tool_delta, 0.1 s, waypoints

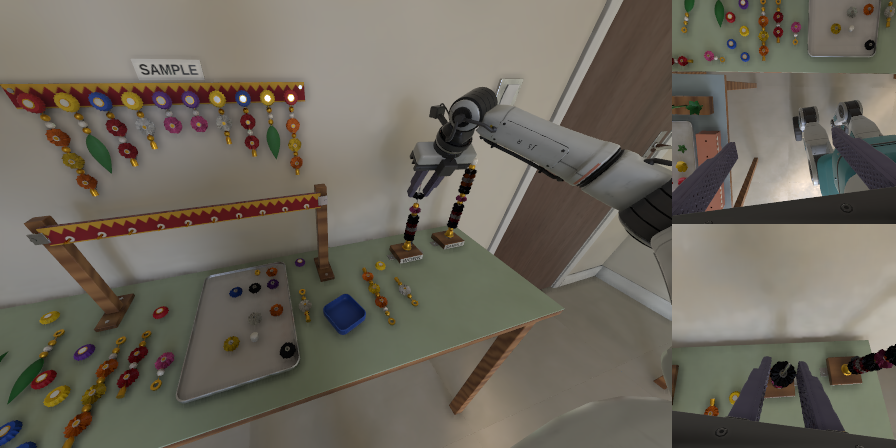R 237 276 587, -5 87 50, 100 0 10, 35. L -323 133 -32, 0 100 0, 90 0 43, 128. Head -26 33. Camera 511, 0 55 83, 100 0 0

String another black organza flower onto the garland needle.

R492500514500500500506 L500500500500500499500 E501500
